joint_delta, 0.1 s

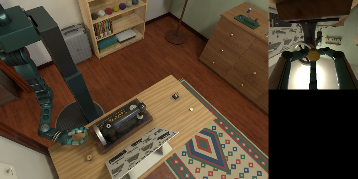R joints -69 -1 100 60 -58 -130, 0 424 150, -91 41 0, -35 -78 51, 29, tips 0 -22 152, 21 12 151, -20 11 151. Torso joints 624. Base. Camera -30 830 1113, -35 -42 -84, -79 61 3

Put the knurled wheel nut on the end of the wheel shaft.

R489611369596463337485t501524488i468482479m532486480 B500500500
